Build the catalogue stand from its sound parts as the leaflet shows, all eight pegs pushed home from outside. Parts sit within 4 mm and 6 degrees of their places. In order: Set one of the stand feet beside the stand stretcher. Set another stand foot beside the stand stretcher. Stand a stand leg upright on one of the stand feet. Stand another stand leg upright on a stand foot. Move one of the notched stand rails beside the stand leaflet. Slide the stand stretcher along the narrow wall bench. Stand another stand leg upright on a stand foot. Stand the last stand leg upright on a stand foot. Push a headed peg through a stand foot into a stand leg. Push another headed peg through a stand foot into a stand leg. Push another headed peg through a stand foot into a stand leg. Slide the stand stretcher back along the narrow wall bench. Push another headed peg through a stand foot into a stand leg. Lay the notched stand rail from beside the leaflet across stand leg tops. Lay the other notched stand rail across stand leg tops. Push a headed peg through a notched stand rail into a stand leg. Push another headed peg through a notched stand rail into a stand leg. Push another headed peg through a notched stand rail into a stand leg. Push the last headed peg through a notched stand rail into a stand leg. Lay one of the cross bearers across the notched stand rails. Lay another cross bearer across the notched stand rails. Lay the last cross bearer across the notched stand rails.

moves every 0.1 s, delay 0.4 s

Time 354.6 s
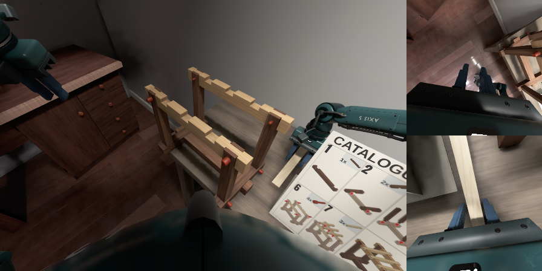C549 R585637338481596482430500572040e615547285 L412562334501597525600499499026e369533262 E500548

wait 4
R500498500
R500495500
R500488500
R500479501500501500500
R503470503501505498500e507483493
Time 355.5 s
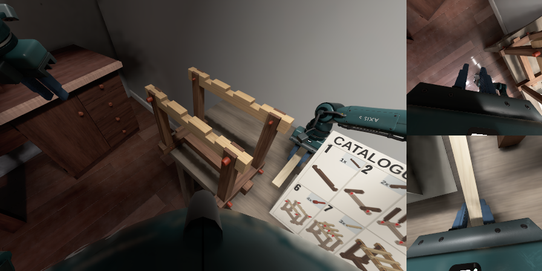C549 R585637338481596482430500572028e614547285 L412562334501597525600499499026e369533262 E500548

R508463506502510497500e509478491
R511458509503516495500
R512455513503523493500
R509455515505527492500
R503456516506529493500
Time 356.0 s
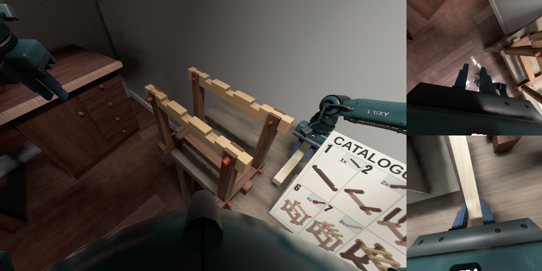C549 R585628339482597483433500574028e617543283 L412562334501597525600499499026e369533262 E500548

R495456516506531494500
R487456516506531496500
R478457515506532497500
R471458513506532499500e490478507
R465458512506533501500
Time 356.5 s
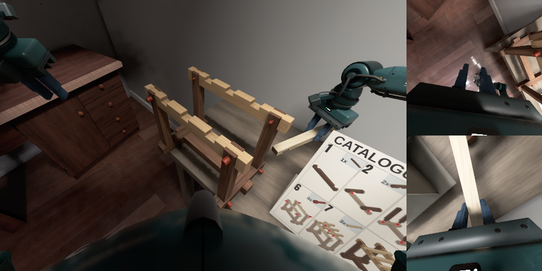C549 R590607345489599496464500593028e620532278 L412561334501597525600499499026e369532262 E500548

R462461509505533503500
R458463507505533504500
R455465505504532505500
R452467503503533507500e476477514
R451471502503533508500e473477514
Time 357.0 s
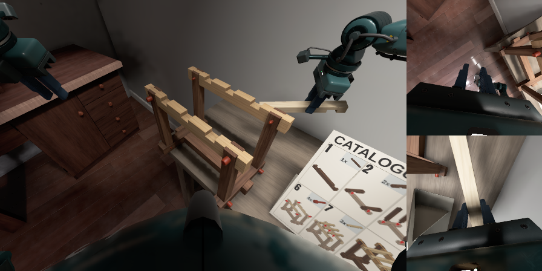C549 R577580353498599513529488595028e616521281 L412561334501597525600499499026e369532262 E500548

R449475501503533508500e471479514
R447479500502533508500e468481515
R447482500502533508500e466482514
R447487499503533508500e463483512
R447491499503532508500e461485511
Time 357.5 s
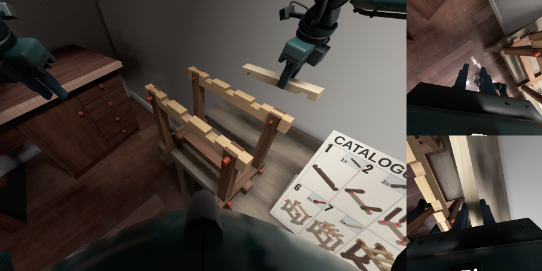C549 R553562355499598521580488559028e604509288 L412561334501597525600499499026e369532262 E500548

R447495499503531508500
R448499499503531508500
R447503500503532508500
R447507501503532508500
R448511501503531508500
